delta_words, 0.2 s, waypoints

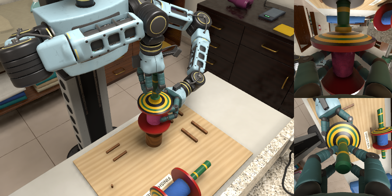R 13 486 569, 0 100 0, 36 0 -93, 16, tips 18 -16 131, 19 16 131, -19 6 128, -19 -6 128. L 35 598 581, -69 0 -72, 72 0 -69, 47, tips 19 32 130, 19 -32 131, -19 -31 131, -19 32 131. Base. Camera 769, 0 68 73, 100 -1 0

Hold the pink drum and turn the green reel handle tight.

R up 1 away 13 tipaway 1 cw 40 close 15t500510497i500483494m500493496r500507496 L right 0 tipaway 0 close 15t500481496i500533488m500533488r500467488 B500500500
